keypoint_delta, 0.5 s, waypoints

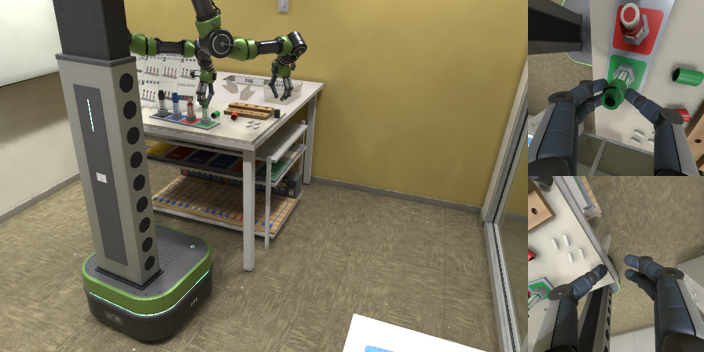R 78 500 1768, 0 100 0, 75 0 -67, 24, tips 0 -21 145, 12 20 147, -12 20 147. L -258 559 1854, -11 97 -23, 38 25 89, 22, tips 0 20 145, 12 -19 146, -12 -19 147. Base. Camera 1437, 1 45 89, 100 -2 0

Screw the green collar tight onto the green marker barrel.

R500500500504500497497500503t500500500i500500499m500500500 L513500490481495498472504542t500490497i500510497m500509497 B500500500
